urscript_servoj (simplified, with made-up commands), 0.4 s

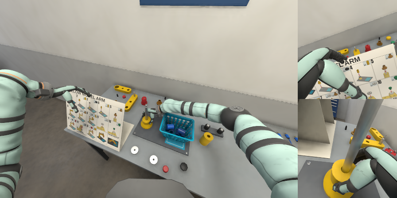R joints 71 31 -87 70 123 -31 2, 500 29 57, -34 34 -88, 71 71 0, 51, tips 12 7 105, 18 71 105, 3 71 105. L joints 23 49 20 123 114 -121 75, 419 309 309, -3 -42 -91, -100 9 0, 81, tips 13 10 103, 18 -89 104, 3 -90 105. Torso joints 299. Base. Head 2 40. Camera 116 4 632, 72 2 -70, 3 -100 0
right: servoj([1.2382, 0.5365, -1.5154, 1.2209, 2.1454, -0.5481, 0.0391])
right: rq_move(93)
right: set_thumb([0.012, 0.007, 0.105])
right: set_index([0.018, 0.071, 0.105])
right: set_middle([0.003, 0.071, 0.105])
left: servoj([0.3948, 0.8584, 0.3531, 2.1392, 1.9924, -2.1091, 1.3077])
left: rq_move(0)
left: set_thumb([0.013, 0.010, 0.103])
left: set_index([0.018, -0.089, 0.104])
left: set_middle([0.003, -0.090, 0.105])
set_torso([0.299])
set_base([0.000, 0.000, 0.0000])
set_head([0.0272, 0.6992])

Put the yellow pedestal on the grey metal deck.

right: servoj([1.2383, 0.5358, -1.5161, 1.2203, 2.1460, -0.5490, 0.0398])
right: rq_move(55)
right: set_thumb([0.012, 0.001, 0.105])
right: set_index([0.018, 0.077, 0.105])
right: set_middle([0.003, 0.078, 0.105])
set_base([0.000, 0.000, 0.0001])
